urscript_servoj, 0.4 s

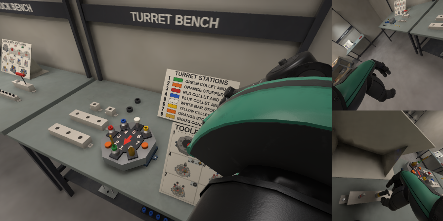R joints 61 89 -112 58 157 -72 -137, 210 -606 106, 0 0 -100, 26 97 0, 18, tips 15 24 124, 15 70 126, 7 43 74, -10 40 66, -21 39 60. L joints 85 87 -66 109 82 -74 23, 455 406 448, -1 0 -100, -100 -1 1, 43, tips 15 -17 125, 24 -76 125, 6 -76 125, -10 -41 66, -22 -39 59. Torso joints 427. Base. Head -51 38. Camera 56 -68 679, 49 -61 -62, -78 -63 0
servoj([1.0587, 1.5579, -1.9551, 1.0060, 2.7380, -1.2585, -2.3918]) # right
rq_move(207) # right
set_thumb([0.015, 0.024, 0.124]) # right
set_index([0.015, 0.070, 0.126]) # right
set_middle([0.007, 0.043, 0.074]) # right
set_ring([-0.010, 0.040, 0.066]) # right
set_little([-0.021, 0.039, 0.060]) # right
servoj([1.4878, 1.5239, -1.1575, 1.9020, 1.4278, -1.2924, 0.3980]) # left
rq_move(140) # left
set_thumb([0.015, -0.017, 0.125]) # left
set_index([0.024, -0.076, 0.125]) # left
set_middle([0.006, -0.076, 0.125]) # left
set_ring([-0.010, -0.041, 0.066]) # left
set_little([-0.022, -0.039, 0.059]) # left
set_torso([0.427])
set_base([0.000, 0.000, 0.0000])
set_head([-0.8942, 0.6642])

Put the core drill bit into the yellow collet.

servoj([1.0378, 1.5316, -1.9677, 0.9790, 2.7713, -1.2498, -2.4158]) # right
set_middle([0.006, 0.043, 0.074]) # right
set_little([-0.021, 0.039, 0.059]) # right
set_little([-0.021, -0.039, 0.059]) # left
set_base([0.000, 0.000, 0.0002])
